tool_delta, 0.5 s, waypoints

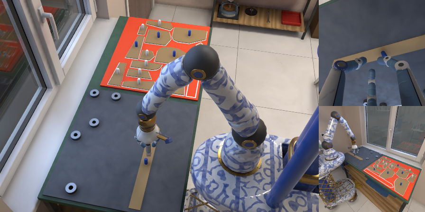R -42 1154 705, 1 100 1, -85 1 -53, 30, tips 0 -23 146, 20 12 146, -20 11 146. Base. Camera 1233, 0 78 62, 100 0 0

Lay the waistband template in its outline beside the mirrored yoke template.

R524529500499501497501t500500500i500500500m500500500 B500500500
